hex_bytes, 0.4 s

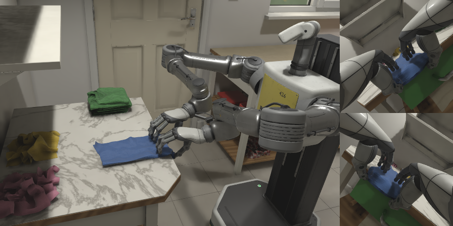R -1 655 964, -46 84 -29, -71 -54 -45, 59, tips 12 13 134, 25 89 135, 6 89 135, -11 89 132. L 26 653 884, -54 84 -4, 84 54 6, 50, tips 14 -21 134, 25 -86 136, 7 -89 135, -12 -87 131. Base. Camera 1457, 2 49 87, 100 -5 0

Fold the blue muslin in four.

8107CF7A08008008008FA80B82B8008007B48007FF7B57FE8017BA8008038317A58008008008F080F7DF8038008448007FF84980180184E800800800800
